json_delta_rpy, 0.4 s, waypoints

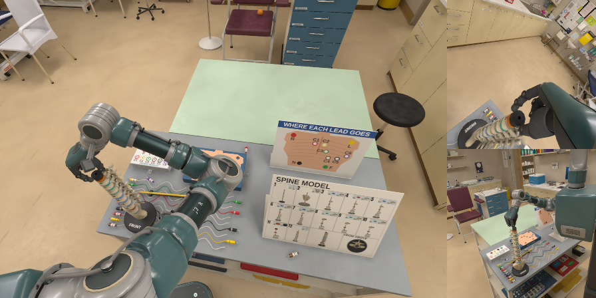R 425 12 394, 0 1 -100, 9 100 1, 4, tips -1 33 125, 31 59 126, 7 44 70, -10 41 62, -21 40 56. Base. Camera 20 -324 969, 57 -8 -82, -20 -98 -5

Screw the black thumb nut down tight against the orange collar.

{"arm": {"position": {"x": 0.1, "y": 0.0, "z": 0.0}, "grip": 0.00, "thumb": {"thumb_x": 15.8, "thumb_y": 10.1, "thumb_z": -2.1}, "index": {"index_x": -8.0, "index_y": -13.0, "index_z": -4.0}, "middle": {"middle_x": 0.0, "middle_y": 0.0, "middle_z": -0.8}, "ring": {"ring_x": -0.1, "ring_y": 0.0, "ring_z": -0.6}, "little": {"little_x": -0.5, "little_y": 0.0, "little_z": 0.1}}, "base": {"forward": 0.1, "left": 0.0, "turn_left": 0.0}}
